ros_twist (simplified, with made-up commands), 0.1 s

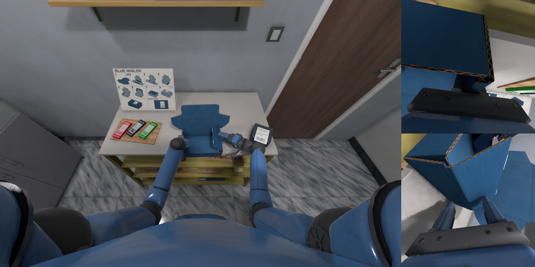R 594 -135 889, 60 70 -39, 1 48 88, 63. L 593 112 830, 58 0 -82, 0 100 -1, 13. Base. Head 0 55. Camera 101 -1 1628, 57 0 -82, 0 -100 0

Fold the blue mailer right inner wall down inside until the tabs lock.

right_twist: {linear: {x: 0.003, y: 0.032, z: -0.008}, angular: {x: -0.37, y: -0.01, z: 0.00}}
right_gripper: {position: 0.059}
left_twist: {linear: {x: 0.000, y: 0.000, z: 0.000}, angular: {x: 0.00, y: 0.00, z: 0.00}}
left_gripper: {position: 0.008}
cmd_vel: {linear: {x: 0.000, y: 0.000}, angular: {z: 0.00}}
head: {pan: 0.00, tilt: 0.00}
